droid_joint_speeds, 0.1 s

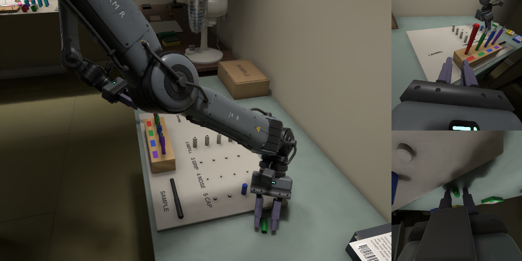R joints 26 12 -37 39 -14 -83 -28, 436 -340 799, -24 -53 -81, 91 -42 0, 30. L joints -22 45 -74 87 49 24 -150, 152 174 878, 77 -55 -34, -58 -81 0, 25. Torso joints 637. Base. Camera 176 -724 1409, 17 78 -60, 98 -20 0

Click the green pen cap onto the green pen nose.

[0.00, 0.00, 0.00, 0.00, 0.00, 0.00, 0.00, 1.00, 0.00, 0.00, 0.00, 0.00, 0.00, 0.00, 0.00, 0.74, 0.000, 0.000, 0.000, 0.00]
